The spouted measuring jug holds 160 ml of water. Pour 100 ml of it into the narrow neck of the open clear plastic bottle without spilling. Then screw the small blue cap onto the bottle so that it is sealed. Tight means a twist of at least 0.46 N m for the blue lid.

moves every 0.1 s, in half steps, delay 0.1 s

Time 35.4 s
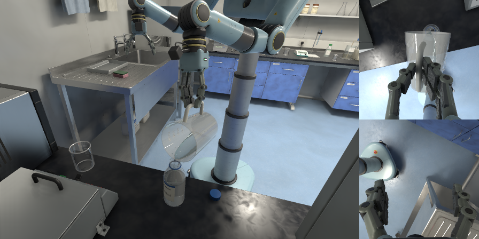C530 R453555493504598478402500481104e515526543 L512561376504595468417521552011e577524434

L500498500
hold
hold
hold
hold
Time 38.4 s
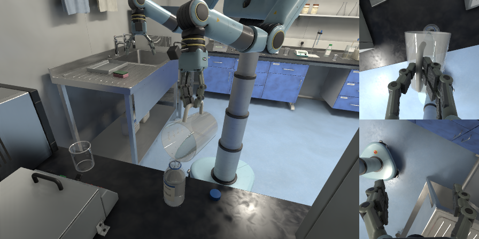C530 R453555493504598478402500481104e515526543 L512561376505595469417521552011e576523434

hold
hold
hold
hold
L500498500502500500500
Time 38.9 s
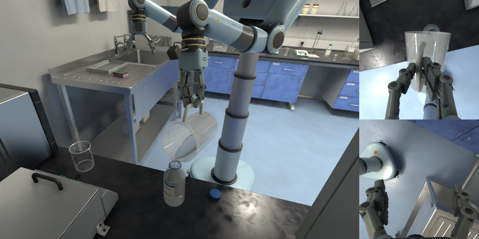C530 R453555493504598478402500481104e515526543 L512561376505595469417521552011e576523434

hold
hold
hold
hold
L502498500500500498500
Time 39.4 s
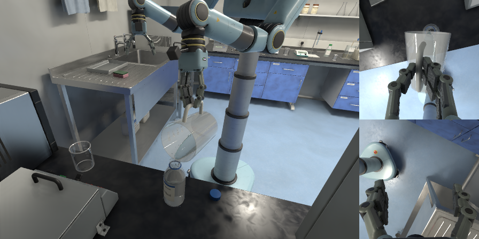C530 R453555493504598478402500481104e515526543 L512561375505595470417521552011e576523433

hold
hold
L500498500
hold
hold
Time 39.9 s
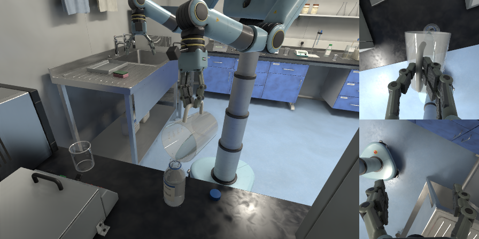C530 R453555493504598478402500481104e515526543 L512561375506595470417521552011e575523433

hold
hold
hold
hold
hold
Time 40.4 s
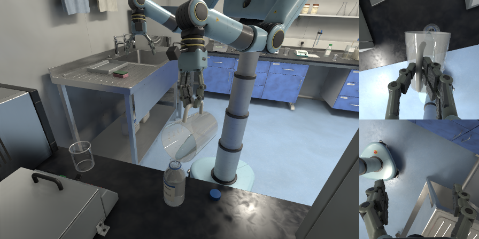C530 R453555493504598478402500481104e515526543 L512561375506595470417521552011e575523433

hold
hold
hold
hold
L500496500
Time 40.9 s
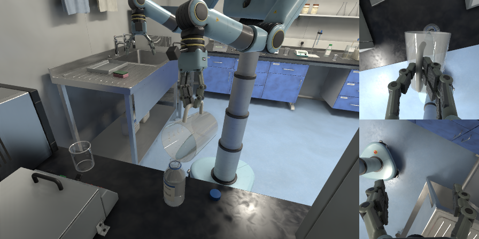C530 R453555493504598478402500481104e515526543 L512561375506595470417521552011e575523433

hold
hold
hold
hold
L502496500502500500500
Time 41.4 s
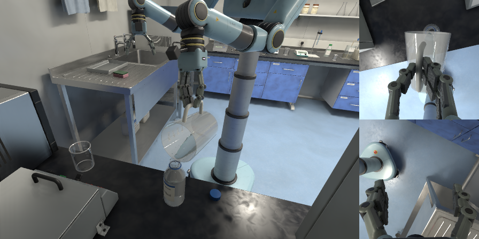C530 R453555493504598478402500481104e515526543 L512561375506595470417521552011e575523433

hold
L500496500
hold
hold
hold
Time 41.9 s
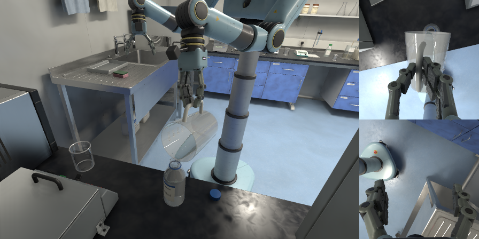C530 R453555493504598478402500481104e515526543 L512560375506595471417521552011e575522433

hold
hold
hold
hold
L502500504498500502500
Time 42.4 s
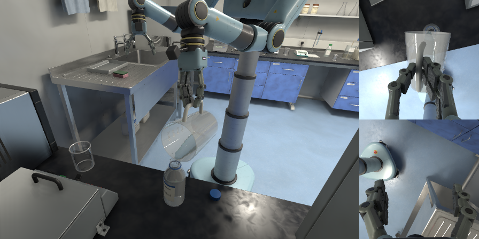C530 R453555493504598478402500481104e515526543 L512560375506595471417521552011e575522433

L506502508494500504500
L508506512492500506500
L510508516490500506500
L512510518488500506500
L512510518488500508500
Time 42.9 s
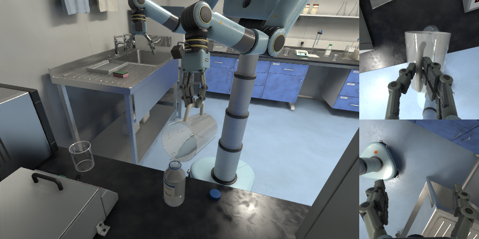C530 R453555493505598478402500481104e515526543 L513562378501593463416521551011e580528439

L508504512492500506500
L504500504
hold
L500500500
hold
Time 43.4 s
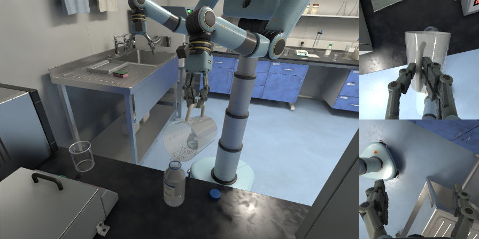C530 R453555493504598478402500481104e515526543 L514563379498592460416520550011e582530441

hold
hold
hold
hold
hold
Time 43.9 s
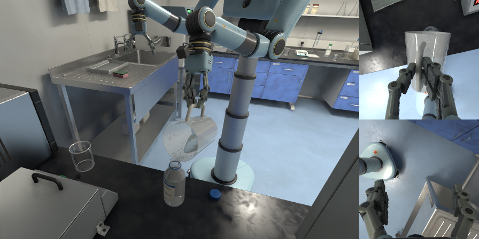C530 R453555493504598478402500481104e515526543 L514563379498592460416520550011e582530442

hold
hold
hold
hold
hold
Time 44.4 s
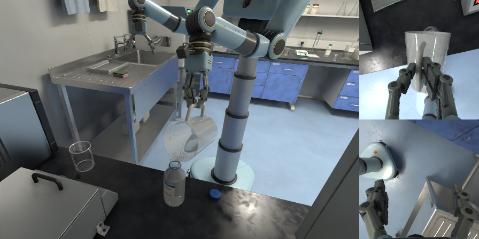C530 R453555493504598478402500481104e515526543 L514563379498592460416520550011e582530441

hold
hold
hold
hold
hold
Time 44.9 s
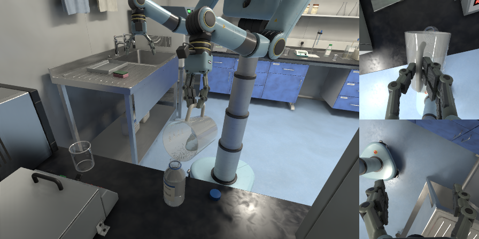C530 R453555493504598478402500481104e515526543 L514563379498592460416520550011e582530441

hold
hold
hold
hold
hold
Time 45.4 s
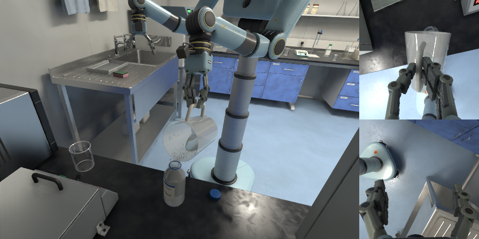C530 R453555493504598478402500481104e515526543 L514563379498592460416520550011e582530441

hold
hold
hold
hold
hold
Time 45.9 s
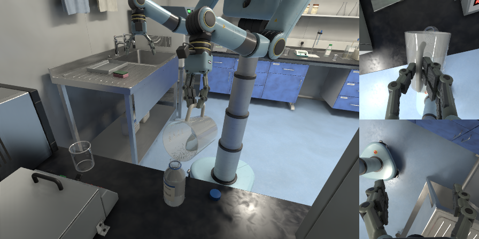C530 R453555493504598478402500481104e515526543 L514563379498592460416520550011e582530441

hold
hold
hold
hold
hold
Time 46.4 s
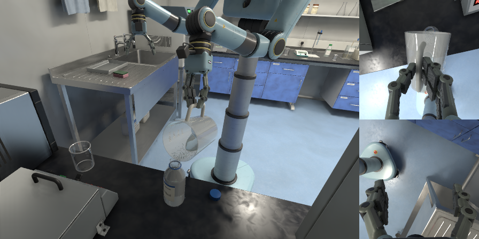C530 R453555493504598478402500481104e515526543 L514563379498592460416520550011e582530441

hold
hold
hold
hold
hold
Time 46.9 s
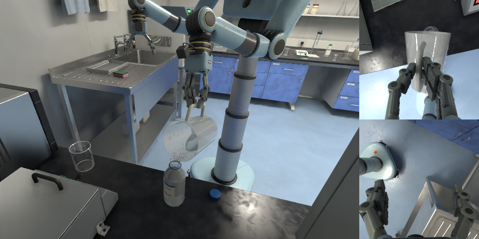C530 R453555493504598478402500481104e515526543 L514563379498592460416520550011e582530441

L504496504498500500500
L506494508496500502500
L512494514492500506500
L522494516488500508500
L538498513482502510500
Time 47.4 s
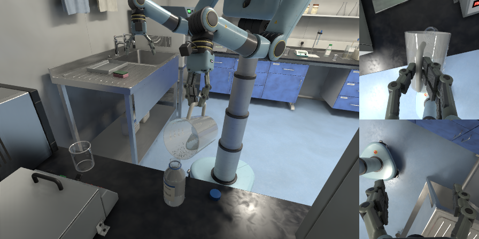C530 R453555493505598478402500481104e515526543 L516562381496590456415520549011e584531444

L552504503478502514500
L568516491476504516500
L580522477474504518500
L588530467472504518500
L589532463470506520500
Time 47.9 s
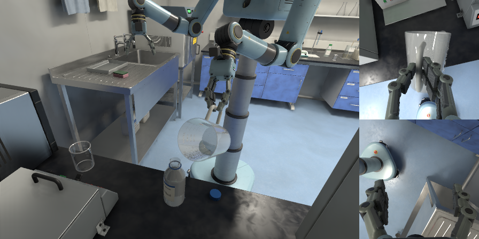C530 R453555493505598478402500480104e515526543 L531566379482577439414518547011e605539452

L589534461472506520500
L587534459472506520500
L585536455472504520500
L585540453472504520500
L583540451472504520500
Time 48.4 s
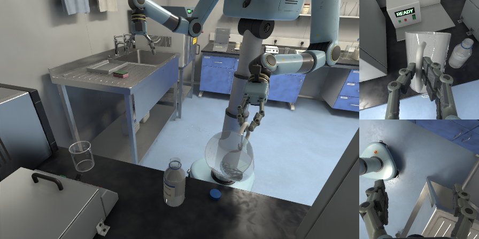C530 R453555493505598478402500481104e515526543 L553575368467555423413514547011e640537450

L581540449472506520500
L571536451476504518500
L561534457480504516500
L542524469484502512500
L528516480490500508500
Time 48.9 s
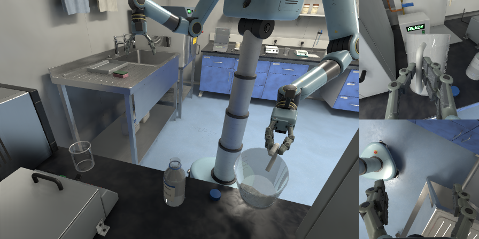C530 R453555493504598478402500481104e515526543 L571585356455530416414510550010e655530443

L512506490
hold
hold
hold
hold
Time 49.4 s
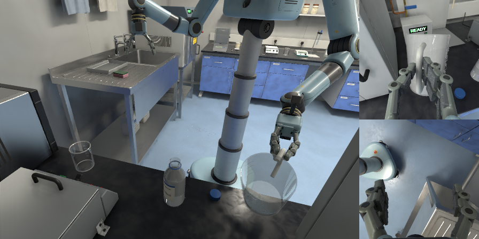C530 R453555493504598478402500481104e515526543 L573586354455528415413509549010e655530443

hold
L502496500
L502496502498502502500
hold
L500498502498500500500
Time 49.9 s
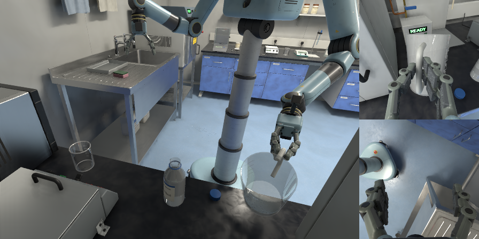C530 R453555493504598478402500481104e515526543 L573586354454527415413509549010e655530443

hold
hold
R500504502 L500502500
R500518502e502518500 L500516500e500516500
R502536500e502536500 L500532500e502534500
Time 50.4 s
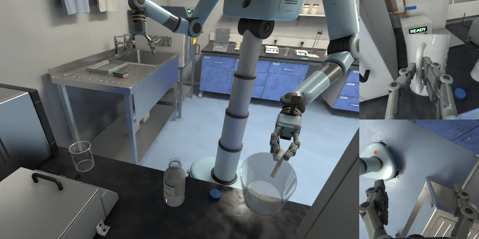C530 R453555493504598478402500481104e515526543 L573586354455527415413509549010e655530443

R502546500e500548498 L502544500e502546500
R500540500e500544498 L500540500e504544498
R500528500e498532498 L500528502e502532500
R500512502 L500510502
hold
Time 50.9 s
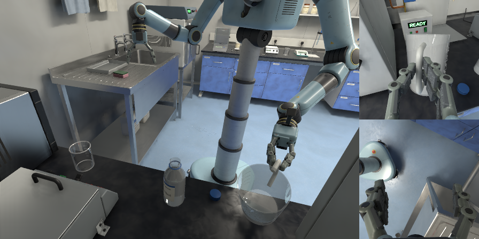C530 R453565493504598478402500481104e515536543 L573596354455527415413510549010e655540443

hold
hold
hold
L500502502498500502500
L502508504
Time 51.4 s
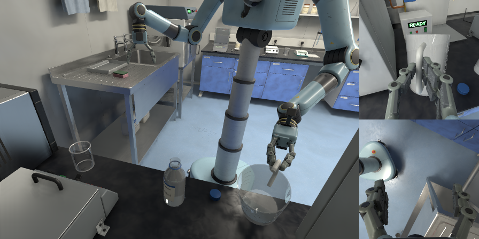C530 R453565493504598478402500481104e515536543 L573596354455527415413509549010e655540443

L504518506494500504500
L506526508492500504500
L506530512488502506500
L508530514488500508500
L512528518488500510500
